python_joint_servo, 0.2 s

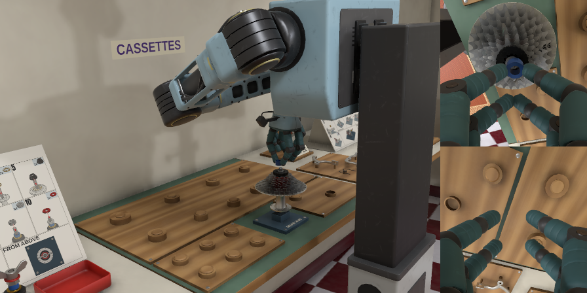R joints 55 74 -80 134 66 -80 42, 339 -242 151, 0 0 -100, 94 33 0, 25, tips 19 -21 131, 19 21 131, -19 21 131, -19 -21 131. L joints 62 1 -93 116 -118 99 98, 231 -76 174, 0 0 -100, 97 -26 0, 12, tips 19 16 131, 19 -13 131, -19 -6 128, -19 6 128. Torso joints 862. Base. Camera -427 887 530, 66 -71 -27, -74 -67 -4
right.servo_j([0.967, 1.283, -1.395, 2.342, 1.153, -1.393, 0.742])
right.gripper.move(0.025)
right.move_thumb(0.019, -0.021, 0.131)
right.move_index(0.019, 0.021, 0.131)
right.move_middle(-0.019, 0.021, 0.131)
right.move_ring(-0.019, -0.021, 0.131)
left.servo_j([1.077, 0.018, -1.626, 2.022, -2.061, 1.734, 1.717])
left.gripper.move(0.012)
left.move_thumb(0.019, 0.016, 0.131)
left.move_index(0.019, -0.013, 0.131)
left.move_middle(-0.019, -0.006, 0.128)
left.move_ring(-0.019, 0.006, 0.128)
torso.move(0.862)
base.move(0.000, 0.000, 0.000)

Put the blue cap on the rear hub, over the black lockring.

right.servo_j([0.966, 1.285, -1.396, 2.343, 1.152, -1.391, 0.742])
right.move_thumb(0.018, -0.022, 0.131)
right.move_index(0.019, 0.021, 0.132)
right.move_middle(-0.019, 0.022, 0.131)
right.move_ring(-0.019, -0.022, 0.131)
left.servo_j([1.072, 0.019, -1.630, 2.022, -2.064, 1.729, 1.718])
left.gripper.move(0.000)
left.move_thumb(0.019, 0.007, 0.128)
left.move_index(0.019, 0.000, 0.125)
left.move_middle(-0.019, -0.001, 0.125)
left.move_ring(-0.019, 0.001, 0.126)
